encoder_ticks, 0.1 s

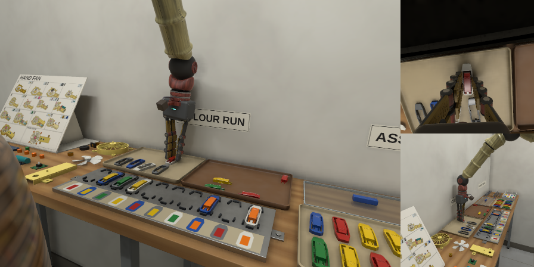R joints -6 45 25 70 8 38 6, 710 96 33, 0 8 -100, -11 -99 -8, 19. Torso joints 288. Base. Camera 85 -257 267, 90 38 -22, 40 -92 4
1979,2565,2337,2847,2137,2482,2118,19,288,0,0,2048

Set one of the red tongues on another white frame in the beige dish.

1979,2565,2336,2847,2137,2483,2119,28,288,0,0,2048
